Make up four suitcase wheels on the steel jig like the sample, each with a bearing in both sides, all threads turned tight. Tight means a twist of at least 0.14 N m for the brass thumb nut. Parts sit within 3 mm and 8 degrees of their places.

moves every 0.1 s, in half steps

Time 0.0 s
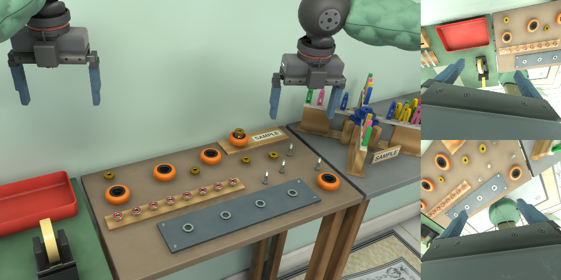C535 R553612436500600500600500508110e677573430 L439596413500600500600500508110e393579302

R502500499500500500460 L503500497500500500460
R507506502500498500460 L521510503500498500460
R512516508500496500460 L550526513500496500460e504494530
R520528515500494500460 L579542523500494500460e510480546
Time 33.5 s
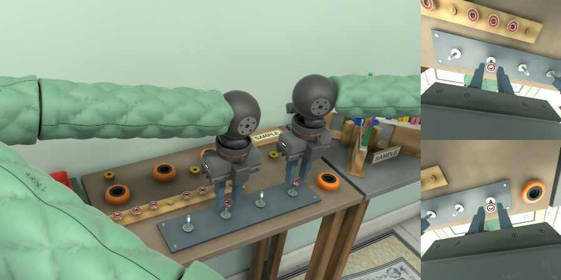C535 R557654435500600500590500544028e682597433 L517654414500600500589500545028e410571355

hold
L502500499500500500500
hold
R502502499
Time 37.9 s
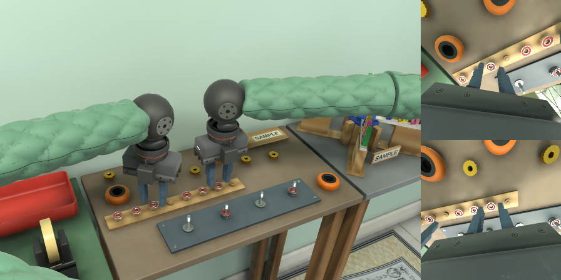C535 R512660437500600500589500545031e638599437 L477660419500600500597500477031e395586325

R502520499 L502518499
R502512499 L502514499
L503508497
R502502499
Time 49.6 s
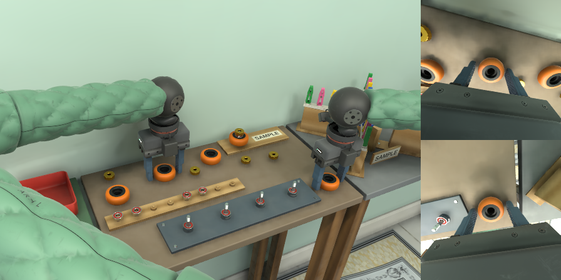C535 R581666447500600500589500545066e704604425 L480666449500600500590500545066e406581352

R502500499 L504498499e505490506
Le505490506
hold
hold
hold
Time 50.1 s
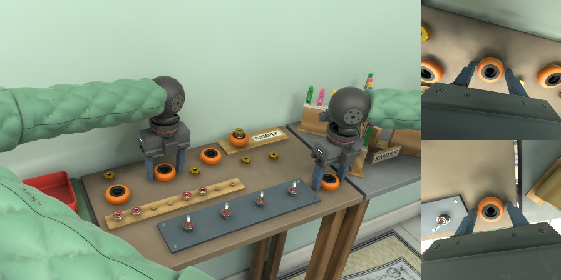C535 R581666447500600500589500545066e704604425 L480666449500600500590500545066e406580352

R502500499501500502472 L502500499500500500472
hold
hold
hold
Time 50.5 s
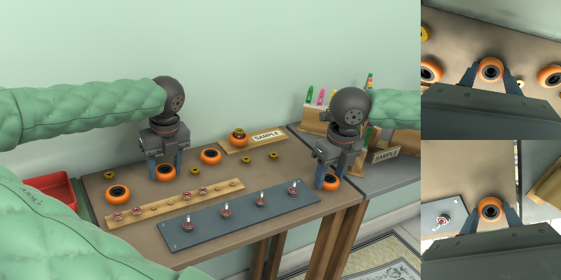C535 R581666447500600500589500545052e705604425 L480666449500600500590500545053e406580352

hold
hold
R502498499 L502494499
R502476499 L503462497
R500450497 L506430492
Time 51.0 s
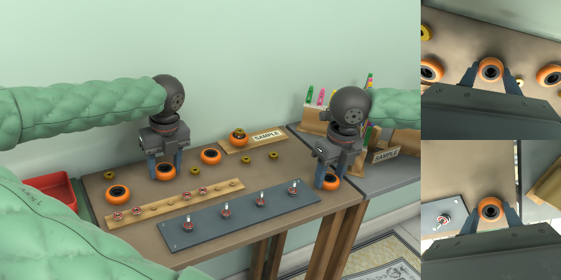C535 R581664447499600500589500545052e705604424 L480663449500600500590500545053e406579352

R491430492e488460505 L527414473
R479426487 L550422451e502468490
R459428479 L572438430
R446444472 L580456424
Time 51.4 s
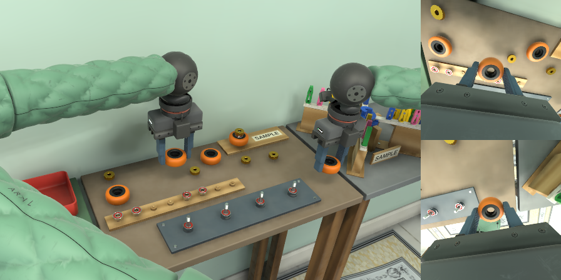C535 R576649445499600501589500545052e701595426 L489647441499600501590500545053e406573348

R432462465 L588474418
R427474464 L588484418e510482512
R430500465 L588492415e515478519
R439530467498500501500 L586502416e518480524
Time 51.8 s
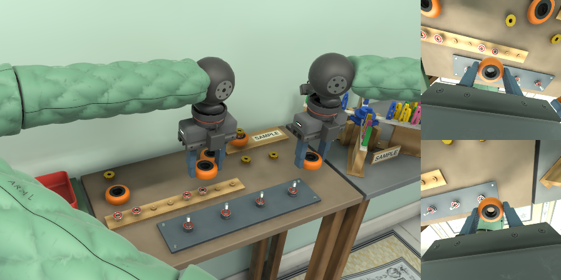C535 R562644438500600500589500545052e687592431 L506643425499600501590500544053e408570350

R465558480 L568538434e514500530
R485568491 L545572458499500498500e512518534
R499564498 L523582478e509528529
R502546499 L509566492e502526519
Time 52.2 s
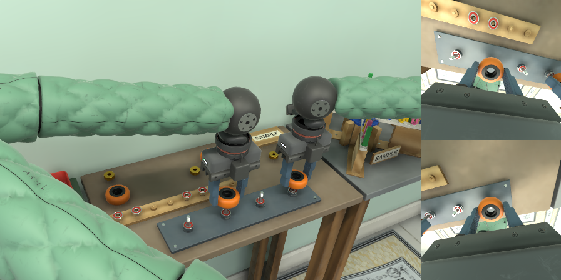C535 R557656435499600499589501545052e683598433 L516654415500600500590500545053e410571355

R503524497 L502538499e500518510
L500514497e502506506
hold
hold
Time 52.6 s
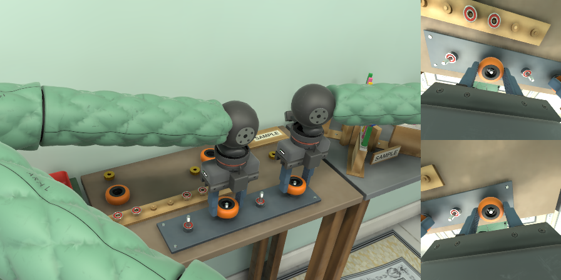C535 R557659435499600500589501545052e683600433 L516659415500600500590500545053e410573356

R502504499 L503504500
R502508499 L503508500
R502516499 L503514500
R502520499 L502518499
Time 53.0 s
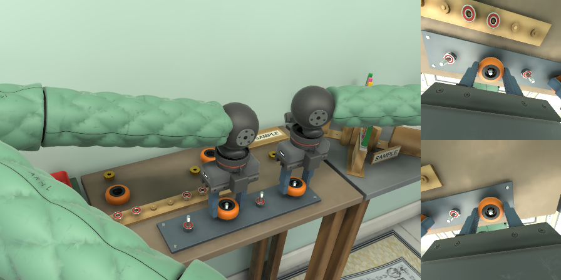C535 R557661435499600500589501545052e683601433 L517661415500600500590500545053e410574357

R502514499
R502506499 L502506499
hold
hold
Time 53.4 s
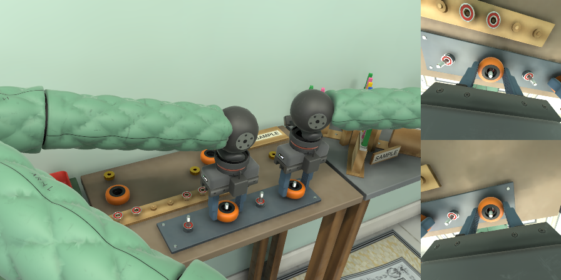C535 R557662435499600500589501545052e683602433 L517662415500600500590500545053e410575357

L502500499
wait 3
R502502499500500500514 L502500499500500500513
hold
hold
R502502499
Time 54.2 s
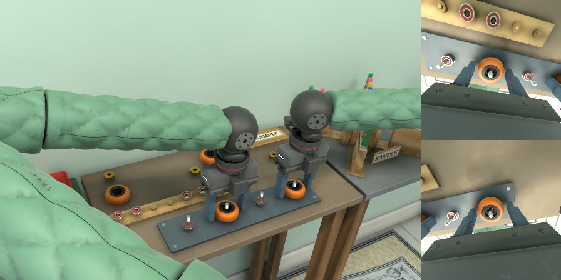C535 R557663435499600500589501545066e683602433 L516662415500600500590500545066e410575357

R502488499 L502488499
R502458499 L502456499
R497428503 L494426499
R486414509 L477414503e485474463
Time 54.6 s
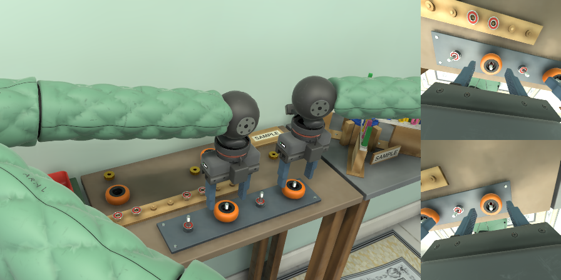C535 R556653436499600500589501545066e682598433 L515652415500600500590500544066e409572355

R464422522 L451424509e478484448
R438456541 L420458516e469506437
R418486555 L397488520
R410504561e407498517 L388504525
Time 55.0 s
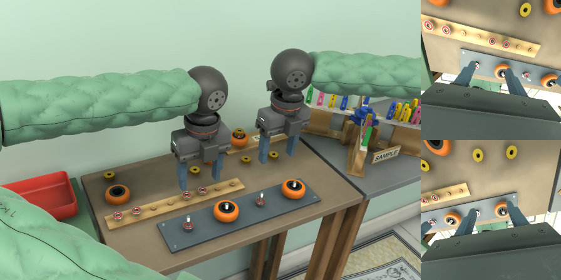C535 R543644445500600499589501545066e671593435 L498644419501600500590500545066e403573341

R410506561 L387506523
R412508560 L390506523
R412510560 L391508522e478530445
R412516560 L393514524e483528454
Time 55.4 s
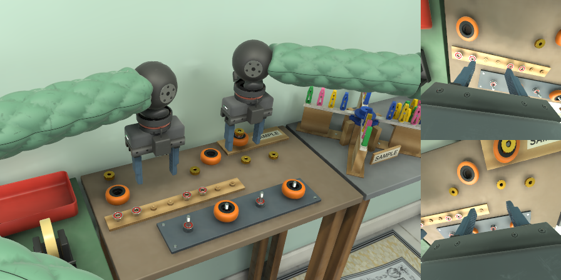C535 R524646457500600499589501545066e651593437 L475646424501600500590500544066e397581328

R413526558 L393524524e484524456
R421540552 L400538520
R438552541 L420548516
R465556524e451526497 L454556507
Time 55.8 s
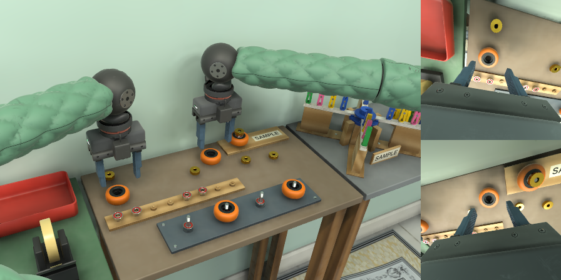C535 R510653466500600499589501545066e633597437 L458652428501600500590500545066e394586320

R489548509503500500500e477522498 L484548503e497514500
R503526500 L502526499e501500507
Le502494509
R502502499
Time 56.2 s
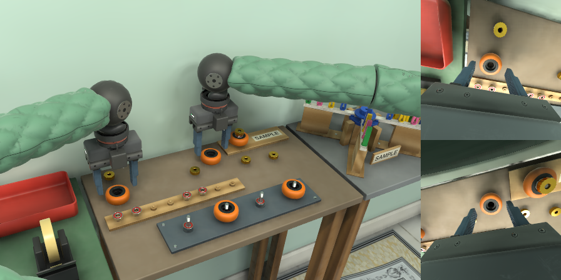C535 R509659467500600500589500545066e631600437 L456659428500600500590500545066e394588319

hold
R502506499 L500506500
R503520497 L502520499
R503530500 L500530497
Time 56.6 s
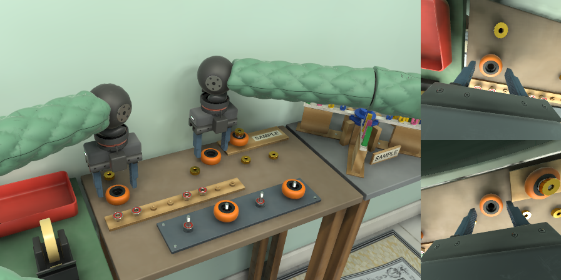C535 R509662467500600500589500545066e631601437 L455662428500600500590500545066e394588320

R503532500 L500532497
R502524499 L502524499
R502514496 L503514497
hold
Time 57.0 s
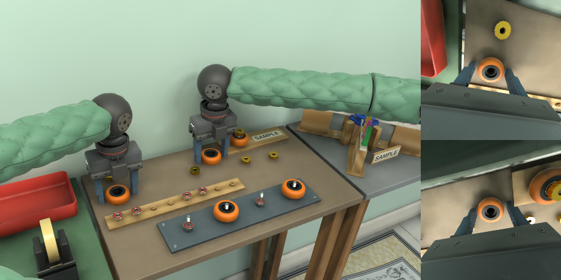C535 R509666467500600500589500545066e631604437 L455666428500600500590500545066e394590320

hold
hold
R502498499500500500472 L502500499500500500472
hold
R502500499
